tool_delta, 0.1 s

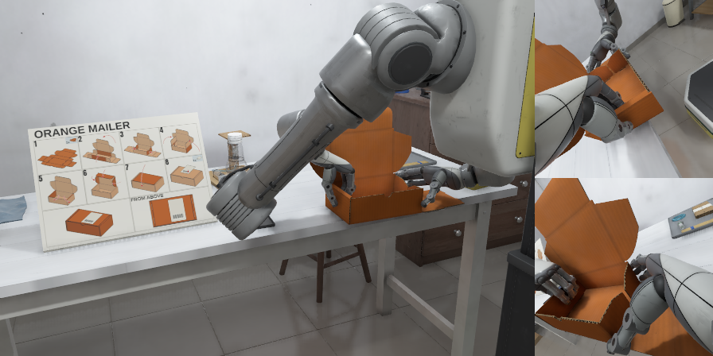R 366 476 1231, -85 44 -30, -35 -2 94, 104, tips 8 -16 129, 26 131 122, 7 131 124, -12 125 124. L 168 470 1170, 0 100 0, -94 0 -35, 5, tips 17 -42 133, 25 -62 135, 7 -64 134, -12 -65 130. Base. Camera 1263, -1 32 95, 100 3 0

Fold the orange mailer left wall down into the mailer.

R500500501500500500500t498517504i500492504m501495502r500500500 L500500500500500500495t500485494i499510497m500502499r500500500 B500500500
